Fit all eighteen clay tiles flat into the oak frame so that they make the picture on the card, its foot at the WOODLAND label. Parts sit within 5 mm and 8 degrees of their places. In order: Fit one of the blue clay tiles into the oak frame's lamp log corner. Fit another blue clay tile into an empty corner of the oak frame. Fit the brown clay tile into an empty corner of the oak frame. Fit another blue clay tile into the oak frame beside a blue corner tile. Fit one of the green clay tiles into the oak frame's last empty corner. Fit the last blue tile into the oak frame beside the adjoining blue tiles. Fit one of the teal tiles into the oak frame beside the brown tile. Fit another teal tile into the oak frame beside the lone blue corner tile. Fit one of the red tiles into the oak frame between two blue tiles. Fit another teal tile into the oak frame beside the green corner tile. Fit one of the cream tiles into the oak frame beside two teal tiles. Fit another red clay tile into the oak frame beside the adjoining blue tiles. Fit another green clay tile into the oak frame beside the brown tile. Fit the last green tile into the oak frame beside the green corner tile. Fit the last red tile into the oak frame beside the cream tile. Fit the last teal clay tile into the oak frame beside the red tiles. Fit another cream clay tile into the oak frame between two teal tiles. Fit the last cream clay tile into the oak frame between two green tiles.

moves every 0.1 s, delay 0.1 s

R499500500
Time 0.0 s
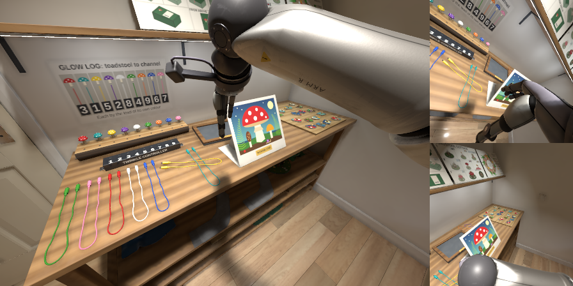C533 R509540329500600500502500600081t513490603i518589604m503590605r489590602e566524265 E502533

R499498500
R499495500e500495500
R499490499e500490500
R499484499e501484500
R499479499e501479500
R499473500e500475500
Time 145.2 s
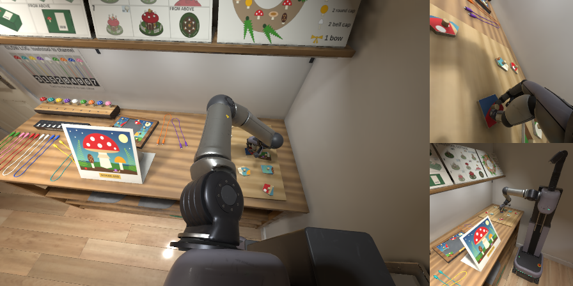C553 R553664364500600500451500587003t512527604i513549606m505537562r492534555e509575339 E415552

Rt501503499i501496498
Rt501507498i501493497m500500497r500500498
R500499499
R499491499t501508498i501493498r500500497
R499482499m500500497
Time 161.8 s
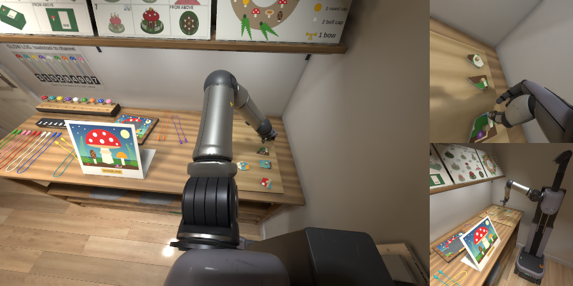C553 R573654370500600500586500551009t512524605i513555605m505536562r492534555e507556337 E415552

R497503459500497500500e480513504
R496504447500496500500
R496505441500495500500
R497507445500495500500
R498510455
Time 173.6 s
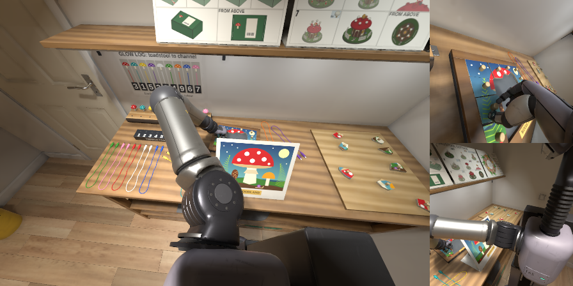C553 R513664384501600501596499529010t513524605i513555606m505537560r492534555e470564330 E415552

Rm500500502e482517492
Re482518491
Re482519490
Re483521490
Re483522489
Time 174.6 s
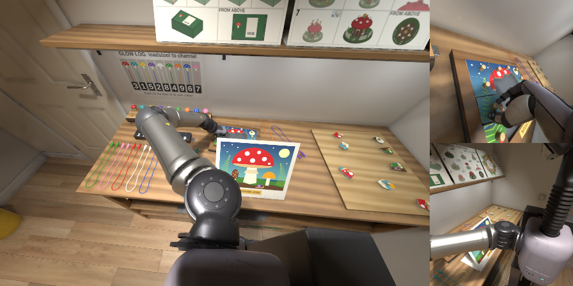C553 R513664384501600501596499529010t513524605i513555606m506537562r492534556e459575324 E415552

R501482499
R506475501
R514474504500498500500e493507495
R530478510500496500500
R545483514500493500500
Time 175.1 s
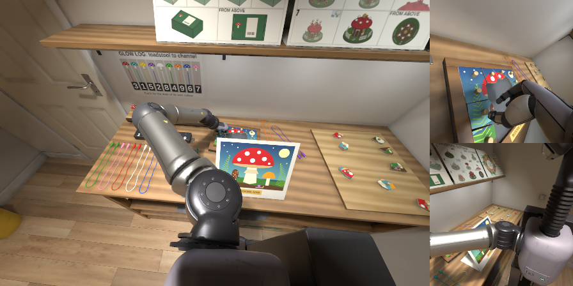C553 R517655386501600501595499530010t513524605i513555606m506537562r492534556e458574323 E415552

R562490514500491501500
R574495510500490501500e545503529
R581498501500489501500
R582497494501488500500e548508522
R579499483500488500500e554500520
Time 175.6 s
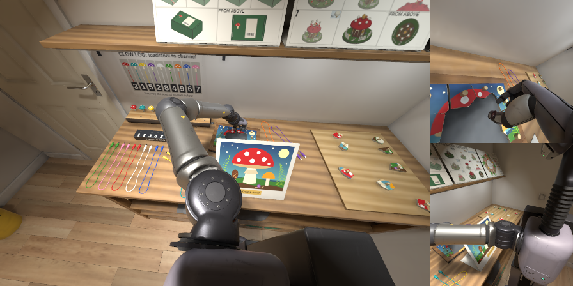C553 R545654389499600500590501543010t513524605i513555606m506537562r492534556e477572334 E415552

R575499475500489499500
R562499472500491499500
R547499474500492499500
R529499482
R515499489
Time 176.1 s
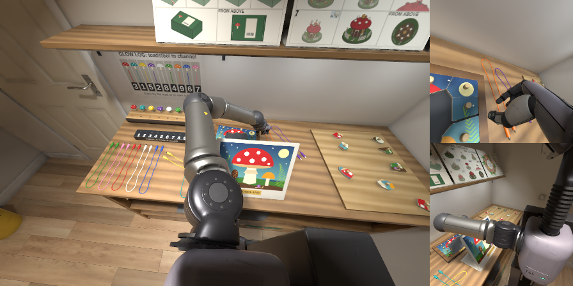C553 R570654380500600500584500554010t513524605i513555606m506537562r492534556e492573339 E415552

hold
hold
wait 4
R498499499
hold
hold
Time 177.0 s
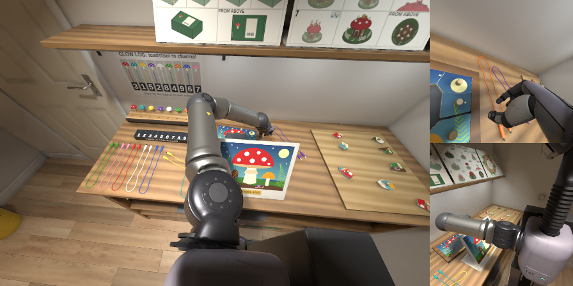C553 R571654379500600500584500555010t513524605i513555606m506537562r492534556e493573339 E415552

hold
hold
Re504496500
Re507490500
R499499499e509486500
Re510486500
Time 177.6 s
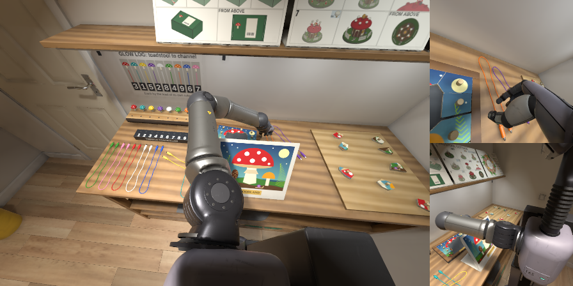C553 R571653379500600500584500555010t513524605i513555606m506537562r492534556e495571339 E415552

Re511487500
Re512488500
Re512486499
Re513487499
Re513488499
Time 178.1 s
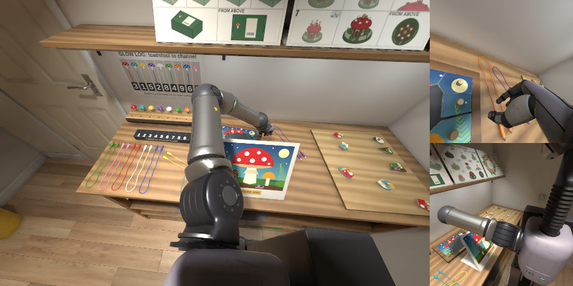C553 R571653379500600500584500555010t513524605i513555606m506537562r492534556e499565339 E415552

Re512487498
Re514488498
Re514489498
Re513491498
hold
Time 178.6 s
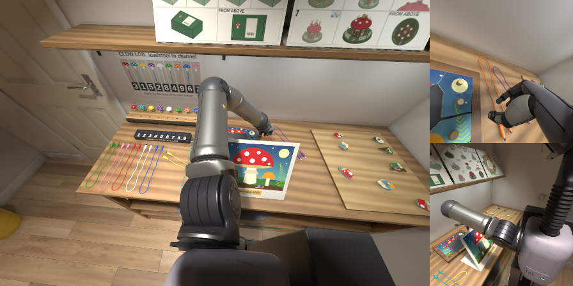C553 R571654379500600500584500555010t513524605i513555606m506537562r492534556e504560338 E415552

hold
hold
hold
hold
B497501500
B491502500
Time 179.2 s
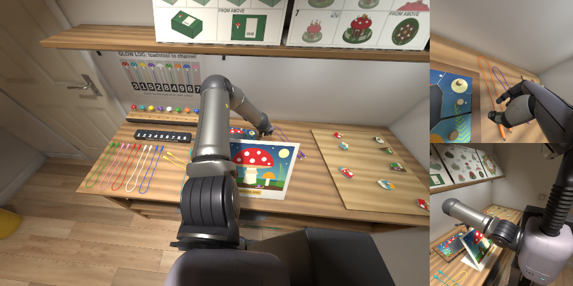C553 R571653379500600500584500555010t513524605i513555606m506537562r492534556e506559337 E415552

B484503500
B477504500
B470506501
B464507501
B458509501
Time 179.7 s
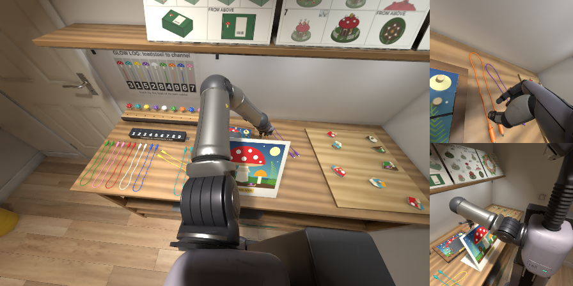C553 R572653379500600500584500555010t513524605i513555606m506537562r492534556e506559337 E415552

B453510500
B447511500
B442511500
B438512501
B434513501
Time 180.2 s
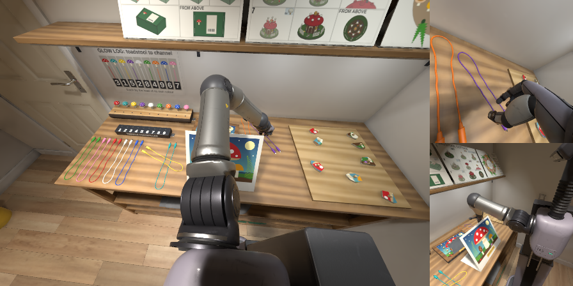C553 R571653379500600500584500555010t513524605i513555606m506537562r492534556e506559337 E415552

B431514501
B428515501
B427515501
B425515501
B424515500
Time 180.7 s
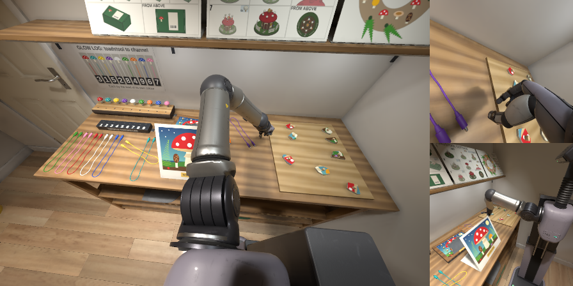C553 R571653380500600500584500555010t513524605i513555606m506537562r492534556e505559338 E415552

B423515500
B424515501
B425515501
B427515501
B429515501
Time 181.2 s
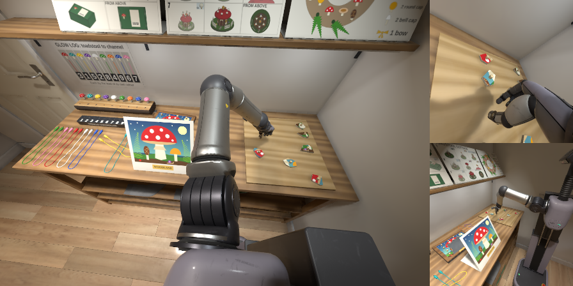C553 R571653380500600500584500555010t513524605i513555606m506537562r492534556e505559338 E415552

B431514501
B435513501
B439512501
B444511500
B448510500
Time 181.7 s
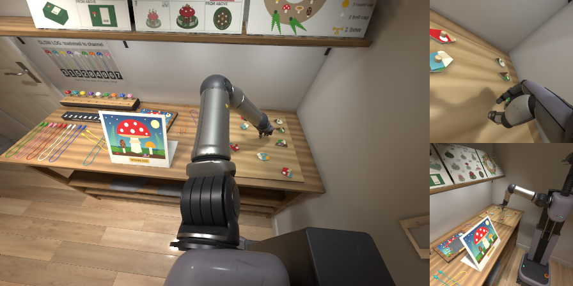C553 R571654380500600500584500555010t513524605i513555606m506537562r492534556e505559338 E415552

B454509500
B460508501
B466507501
B472506500
B479505500
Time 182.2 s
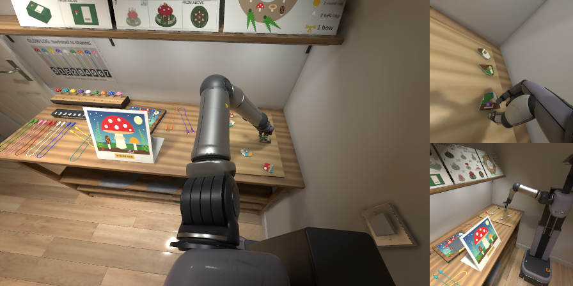C553 R571654380500600500584500555010t513524605i513555606m506537562r492534556e505559338 E415552

B486503500
B492501500
hold
hold
hold
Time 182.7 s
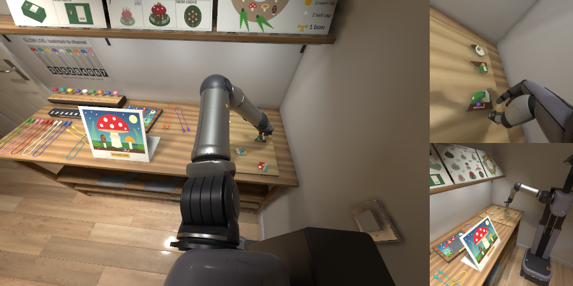C553 R571654380500600500584500555010t513524605i513555606m506537562r492534556e505559337 E415552

hold
hold
hold
hold
hold
R499500499
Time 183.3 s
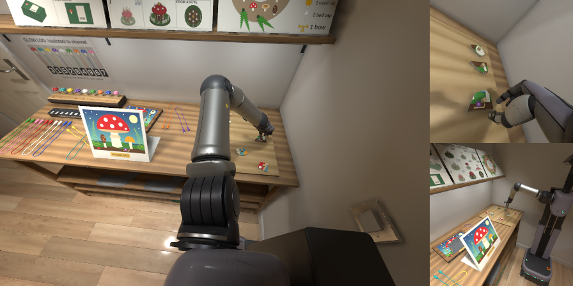C553 R571653380500600500584500555010t513524605i513555606m506537562r492534556e505559338 E415552

R499501498
R498502493500498500500
R497503485500495500500
R496502472500490500500
R495501459500485500500
R494500446500479500500
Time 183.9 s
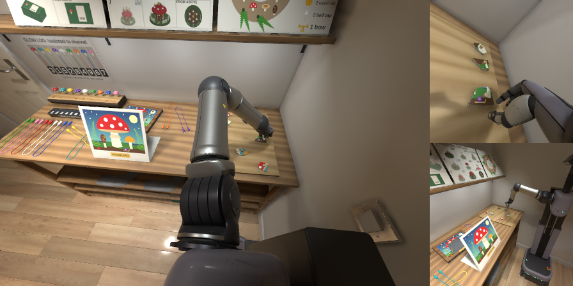C553 R571655374499600500580501560010t513524605i513555606m506537562r492534556e501561338 E415552

R494501437501476500500
R494502434501474499500
R494504435501475499500
R493507445500478499500
R494510455500483500500
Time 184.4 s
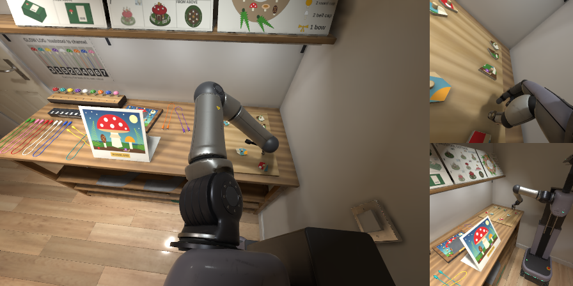C553 R569656349500600500555499583010t513524605i513555606m506537562r492534556e502567339 E415552

R496511471500489501500
R498510483500494501500
R498507493
hold
hold
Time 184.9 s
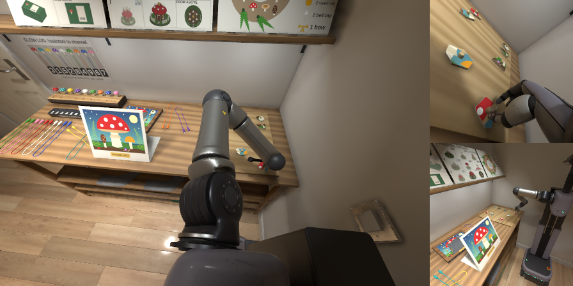C553 R567660339500600500544500590010t513524605i513555606m506537562r492534556e506571339 E415552

hold
hold
R500504499
R500508499t500505500i500494500
R500511499t500506500
R500510499t500506500i501493500
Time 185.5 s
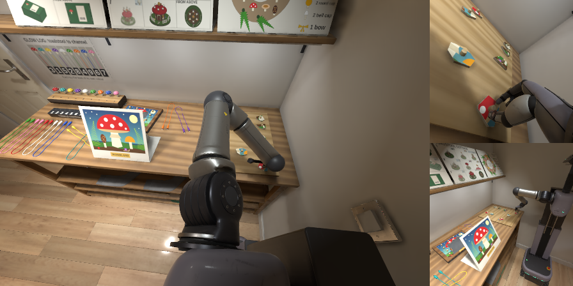C553 R567663339500600500544500590005t513527605i513551606m506537562r492534556e507573339 E415552

R500506499t500506500i501493500
Rt500503499i501496499
Rt500507497i501492496m500500498r500500498
Rt500508497i501491496m500500497
Rt501509497r500500497
